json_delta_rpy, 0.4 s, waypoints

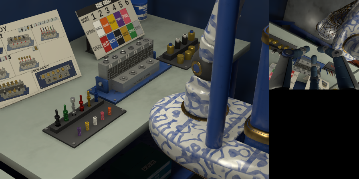R 147 -286 309, 0 0 -100, 0 100 0, 25, tips 0 -23 147, 17 10 147, -17 10 147. Base. Camera -529 1117 938, 53 -67 -52, -78 -62 -1

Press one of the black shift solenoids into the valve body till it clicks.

{"arm": {"position": {"x": -0.1, "y": 0.5, "z": 0.2}, "thumb": {"thumb_x": 0.0, "thumb_y": 1.7, "thumb_z": -0.1}, "index": {"index_x": 1.2, "index_y": 0.5, "index_z": 0.5}, "middle": {"middle_x": -1.2, "middle_y": 0.5, "middle_z": 0.5}}, "base": {"forward": -0.1, "left": -87.7, "turn_left": -0.1}}
